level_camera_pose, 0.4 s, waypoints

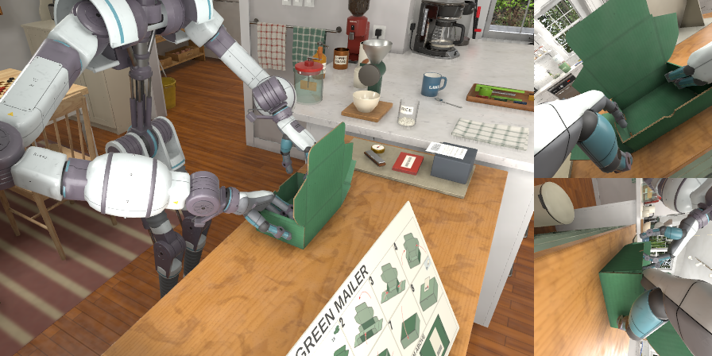R 41 685 845, 72 60 -36, 48 -5 88, 3, tips 21 50 151, 30 74 152, 5 73 155. L 86 647 1089, 1 100 -2, -83 1 56, 82, tips 17 -23 153, 32 -91 152, 7 -160 149. Base. Camera 725, -1 52 85, 100 2 0
R510671461572560464548495588003t500500500i500500500m500500500 L521662522501600498417501556082t500500500i500500500m500500500 B500500500

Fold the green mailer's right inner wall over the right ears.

R510672462573558464548495588000t504521492i500491497m502487494 L521648522501600499417501556079t500497499i499500501
